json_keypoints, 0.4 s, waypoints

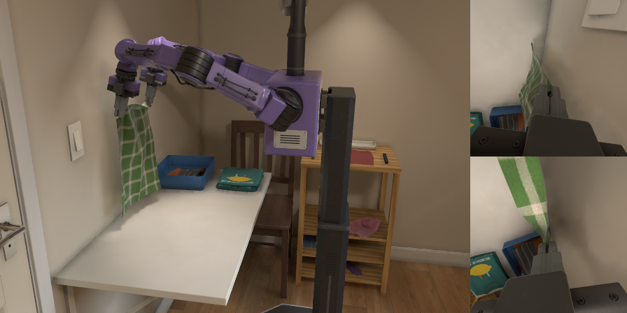R 629 -71 1216, 26 0 -97, 97 0 26, 2. L 629 182 1217, 26 -1 -97, 97 0 26, 5. Base. Camera -71 1509 1526, 21 -93 -31, -98 -22 0
{"right": {"points": [598.2, -70.5, 1331.6, 618.0, -70.9, 1212.8, 639.7, -70.9, 1218.5]}, "left": {"points": [597.8, 182.8, 1332.8, 641.2, 182.0, 1220.2, 616.7, 182.0, 1213.6]}, "base": [0.0, 0.0, 0.000]}

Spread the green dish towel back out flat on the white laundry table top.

{"right": {"points": [596.9, -70.2, 1332.2, 618.8, -70.9, 1213.8, 638.1, -70.9, 1219.0]}, "left": {"points": [597.1, 183.7, 1333.2, 638.1, 183.0, 1220.0, 618.8, 182.9, 1214.7]}}
